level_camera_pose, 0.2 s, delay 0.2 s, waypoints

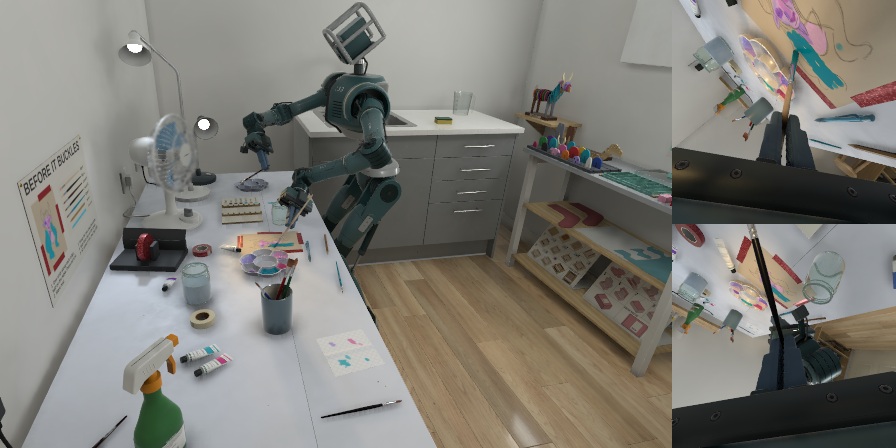R -245 480 1541, 32 63 -71, 48 53 69, 3. L -131 605 1312, -14 48 -87, 79 58 20, 7. Base. Camera 685, 1 42 91, 100 -3 0
R439620635532563429548553569003 L467651578486548413579558520007 B500500500

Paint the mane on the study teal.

R439620635532564430548553570000 L476651579487548413579558520000
